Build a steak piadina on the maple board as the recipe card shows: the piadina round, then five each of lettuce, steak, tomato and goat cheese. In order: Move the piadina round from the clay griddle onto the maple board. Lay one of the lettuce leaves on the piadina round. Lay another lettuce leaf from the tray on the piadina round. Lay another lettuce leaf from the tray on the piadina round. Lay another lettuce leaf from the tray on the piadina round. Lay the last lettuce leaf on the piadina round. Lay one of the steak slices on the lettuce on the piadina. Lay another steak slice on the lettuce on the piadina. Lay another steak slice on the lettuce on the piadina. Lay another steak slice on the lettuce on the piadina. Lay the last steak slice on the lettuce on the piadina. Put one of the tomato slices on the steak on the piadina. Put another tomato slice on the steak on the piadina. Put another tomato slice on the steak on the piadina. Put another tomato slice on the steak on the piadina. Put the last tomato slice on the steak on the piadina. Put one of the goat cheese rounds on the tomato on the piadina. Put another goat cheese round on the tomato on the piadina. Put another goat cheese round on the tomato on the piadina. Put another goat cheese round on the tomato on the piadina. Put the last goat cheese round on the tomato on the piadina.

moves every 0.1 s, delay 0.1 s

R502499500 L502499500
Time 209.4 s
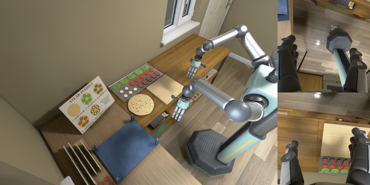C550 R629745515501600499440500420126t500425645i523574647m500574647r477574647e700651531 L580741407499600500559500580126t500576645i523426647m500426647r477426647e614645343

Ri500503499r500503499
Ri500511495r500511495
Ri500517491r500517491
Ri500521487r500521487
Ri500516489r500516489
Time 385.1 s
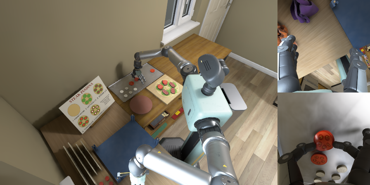C550 R498799548495600503586506450037t500473629i523592637m500528631r477592637e566696529 L499730294499600500498500600126t500576645i523426647m500426647r477426647e565634264

R503481498
R509475495
R517473489
R528478482500500499500
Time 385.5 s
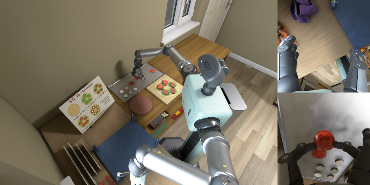C550 R499792547495600503586506450037t500473629i523592637m500528631r477592637e570693530 L499731294499600500498500600126t500576645i523426647m500426647r477426647e565634264

R538487476
R543493472
R543497471499500499500
R543500471
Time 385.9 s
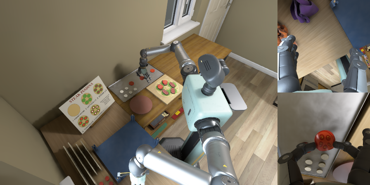C550 R514785537496600503586505450037t500473629i523592637m500528631r477592637e585686533 L499730294499600500498500600126t500576645i523426647m500426647r477426647e565634264

R543500472e532489500
R544500472499500499500
R543500471
R543500472499500499500
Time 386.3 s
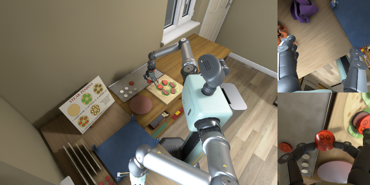C550 R533785525497600503586504449037t500473629i523592637m500528631r477592637e600680533 L499730294499600500498500600126t500576645i523426647m500426647r477426647e565634264

R544499472
R543499472499499499500
R543500472e526490492
R542501473499500499500e525492491
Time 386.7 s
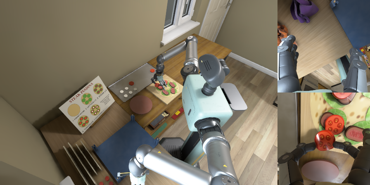C550 R552785512498600502586502450037t500473629i523592637m500528631r477592637e612674530 L499730294499600500498500600126t500576645i523426647m500426647r477426647e565634264

R540503474
R533509479499500499500
R524514484
R513515491
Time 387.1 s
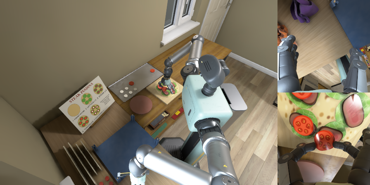C550 R568787501499600501586501449037t500473629i523592637m500528631r477592637e621670527 L499730294499600500498500600126t500576645i523426647m500426647r477426647e565635264

R505513497
R502508500
hold
hold
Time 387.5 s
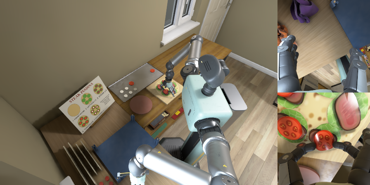C550 R571792499500600501586500450037t500473629i523592637m500528631r477592637e620671528 L499731294499600500498500600126t500576645i523426647m500426647r477426647e565635264

hold
R501500500t500501500i500501500m500497500r500501499
R501502500t500497502i500505497m500501502r500505497
R501502500t500492503i500508494m500506504r500509493
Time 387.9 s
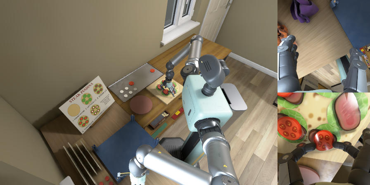C550 R572793499500600500586500449037t500473629i523593637m500528631r477592637e620671528 L499730294499600500498500600126t500576645i523426647m500426647r477426647e565635264

R501502500t500490504i500508493m500508504r500509493
R501502499i500506495
hold
R501500500t500498501
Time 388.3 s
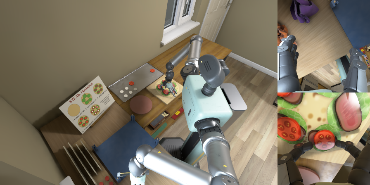C550 R572794499500600500586500450053t500465633i523601630m500535635r477602630e619671528 L499731294499600500498500600126t500576645i523426647m500426647r477426647e565635264

hold
R501496500
R501492500
R501489500
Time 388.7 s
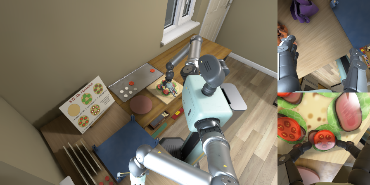C550 R572793499500600500586500450056t500463634i523603629m500536636r477603629e619671528 L499731294499600500498500600126t500576645i523426647m500426647r477426647e565635264

R501489499
R501493499e504500499
Re502503500
hold
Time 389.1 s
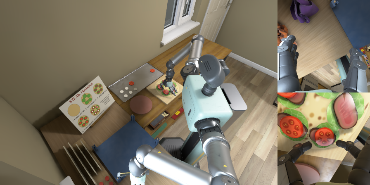C550 R572790499500600500586500450056t500463634i523603629m500536636r477603629e622670527 L499730294499600500498500600126t500576645i523426647m500426647r477426647e565634264

hold
hold
hold
R497494501
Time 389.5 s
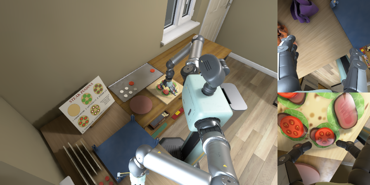C550 R572790499500600500586500450056t500463634i523603629m500536636r477603629e622670527 L499731294499600500498500600126t500576645i523426647m500426647r477426647e564634264

R491489504
R481490508500499500500
R471494512
R462497516500499500500
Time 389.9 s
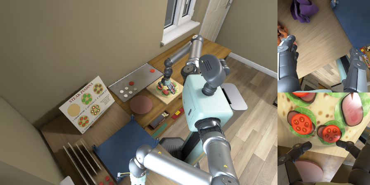C550 R565786502500600500587500450056t500463634i523603629m500536636r477603629e620670528 L499730294499600500498500600126t500576645i523426647m500426647r477426647e564634264

R455498518500498500500
R453499519
R453499519500499500500e467520508
R454499518500498500500
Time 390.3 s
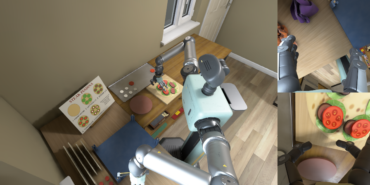C550 R545786510500600500588500452056t500463634i523603629m500536636r477603629e607676532 L499731294499600500498500600126t500576645i523426647m500426647r477426647e564634264

R454498518
R454499519501499500500
R453499519501499500500
R454499518500498500500
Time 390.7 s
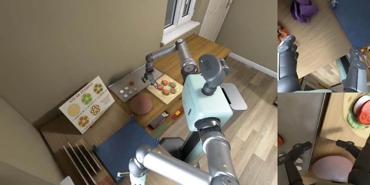C550 R524786518500600500589500454056t500463634i523603629m500536636r477603629e591684534 L499730294499600500498500600126t500576645i523426647m500426647r477426647e564634264

R454499518500498501500
R455499518
R454499519501499500500
R454501518501498500500
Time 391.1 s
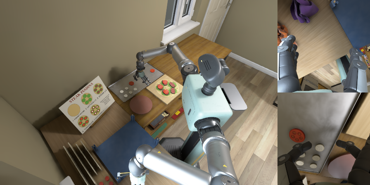C550 R503786527500600499590499456056t500463634i523603629m500536636r477603629e575690532 L499730294499600500498500600126t500576645i523426647m500426647r477426647e565634264

R457506517
R465515514501499501500
R475524510501499501500
R488526505
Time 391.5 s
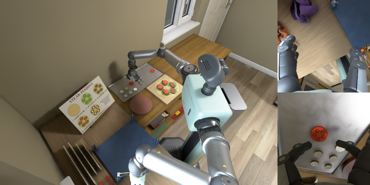C550 R486791534500600499591499458056t500463634i523603629m500536636r477603629e556696525 L499731294499600500498500600126t500576645i523426647m500426647r477426647e565634264

R497521502
R501511500
R502503500
R501499500
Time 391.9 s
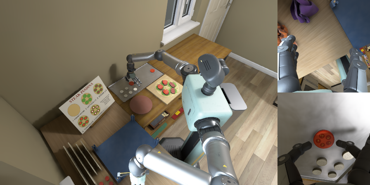C550 R484799535500600500591500459056t500463634i523602629m500536636r477603629e550700521 L499730294499600500498500600126t500576645i523426647m500426647r477426647e565634264

hold
hold
hold
R501505498
R501512497
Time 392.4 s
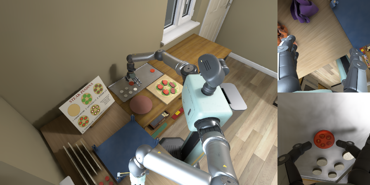C550 R483799535500600500591500458056t500463634i523602629m500536636r477603629e551700522 L499730294499600500498500600126t500576645i523426647m500426647r477426647e565634264

R501513497
R500509498
R501506499
Rm500499501
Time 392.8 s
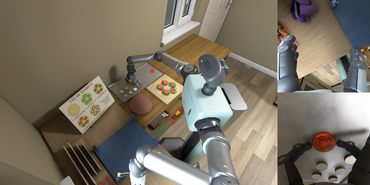C550 R483803535499600500591501458056t500463633i523602629m500537635r477603629e550702521 L499730294499600500498500600126t500576645i523426647m500426647r477426647e565634264

Rt500499501m500499502
R501505499
Rt500501499m500496498
R501507499t500505496m500494496
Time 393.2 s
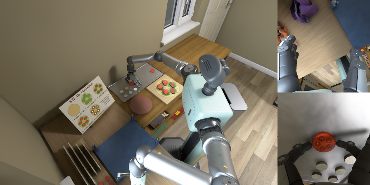C550 R483803535500600500591500458055t500463633i523602629m500536635r477603629e549702520 L499731294499600500498500600126t500576645i523426647m500426647r477426647e564634264

R501508499500499499500m500494496
R502508499499499498500m500495498
R502507499m500494500
R503507499t500503501m500499501
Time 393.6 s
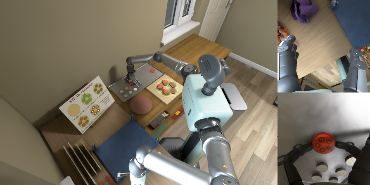C550 R483804535500600500591499459049t500466628i523602629m500533630r477603629e548703519 L499731294499600500498500600126t500576645i523426647m500426647r477426647e565634264

R502507499500500499500t500500503m500496500
Rt500503502i500497502m500492499r500497502
R502507499499500498500t500506501i500494505m500488498r500494505
R502505499i500494505r500494505
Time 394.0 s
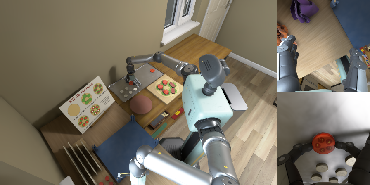C550 R483805535501600500591499459047t500466628i523601631m500531629r477601631e547703519 L499731294499600500498500600126t500576645i523426647m500426647r477426647e565634264

R503502499t500507500i500494505m500489498r500494505
R503500499t500507499i500494505m500490498r500494505
R503498499i500494505m500490498r500494505
R502497499500500499500t500508499i500494505r500494505
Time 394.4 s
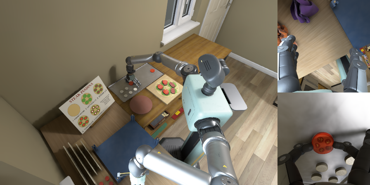C550 R483804534502600499591497459042t500468628i523597634m500527630r477597634e547703519 L499731294499600500498500600126t500576645i523426647m500426647r477426647e565634264

R501496500i500493505m500490497r500493505
R501497500
R502498500t500507498
Ri500497502m500490497r500497502
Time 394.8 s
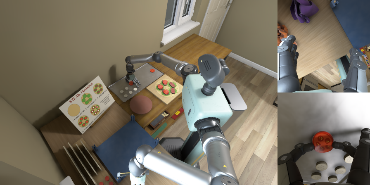C550 R483803535503600499591497459039t500469629i523590639m500526630r477590639e546702518 L499730294499600500498500600126t500576645i523426647m500426647r477426647e565634264

Ri500497502r500497502
hold
Rm500492498
Rt500505499m500493498
Rm500494498
Ri500499500
Rt500507498m500491497
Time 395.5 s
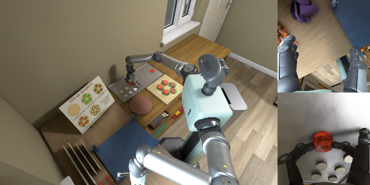C550 R483803535503600499591497459037t500470629i523588641m500525630r477588641e546702519 L499730294499600500498500600126t500576645i523426647m500426647r477426647e565634264

Ri500498501m500490497
Ri500495503
hold
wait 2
Rm500491497
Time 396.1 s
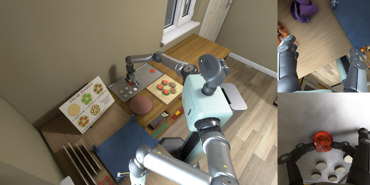C550 R483803535503600499591496459035t500472628i523585642m500524630r477588641e546702519 L499731294499600500498500600126t500576645i523426647m500426647r477426647e565634264

Rt500507499
hold
Rm500491497
hold
Rt500506498m500490497
Ri500499501
R501501500t500505499i500502499m500493498r500503498
R501500500500500501500t500502500i500507495m500498500r500510492
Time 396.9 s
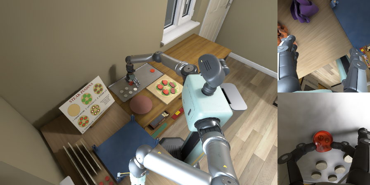C550 R483802535503600499591497459032t500473628i523586642m500523630r477588641e546702519 L499731294499600500498500600126t500576645i523426647m500426647r477426647e565634264

Rt500500501i500514489m500502501
R502500499500500501500i500513490r500509493
R502499499i500511491r500508493
R501499500500500501500t500502499r500506495
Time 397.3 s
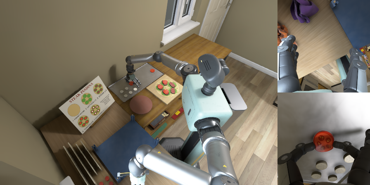C550 R483803535502600499591497459039t500471630i523598633m500528631r477598633e547702519 L499731294499600500498500600126t500576645i523426647m500426647r477426647e565634264

R501499499t500503499m500496499
Rt500504499i500501500m500496498r500501500
Ri500497503r500496503
Ri500495504r500494505
